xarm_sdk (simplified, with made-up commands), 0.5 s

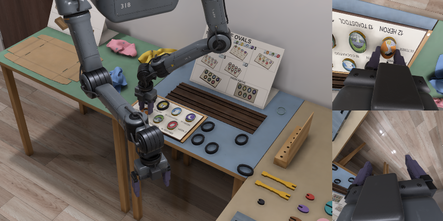R 536 -183 247, 0 0 -100, 0 -100 0, 94. L -84 59 31, -1 -1 -100, -87 -50 1, 39. Base. Camera 1437 -554 1361, -70 33 -63, 43 90 0
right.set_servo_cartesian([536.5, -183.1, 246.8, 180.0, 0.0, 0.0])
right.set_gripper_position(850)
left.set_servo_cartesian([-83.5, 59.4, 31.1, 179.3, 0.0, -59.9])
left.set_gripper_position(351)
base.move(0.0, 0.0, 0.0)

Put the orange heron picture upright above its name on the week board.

right.set_servo_cartesian([536.5, -183.0, 246.8, 180.0, 0.0, 0.0])
left.set_servo_cartesian([-83.4, 58.5, 29.8, 179.1, 0.0, -60.1])
left.set_gripper_position(297)
